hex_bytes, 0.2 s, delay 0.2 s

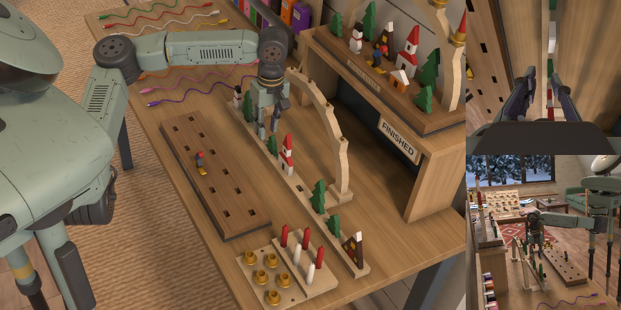R 93 899 1048, -1 100 0, 91 1 42, 28. Base. Camera 1004, 0 69 72, 100 -1 0

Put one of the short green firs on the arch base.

7F97FD803800800800C3A800800800
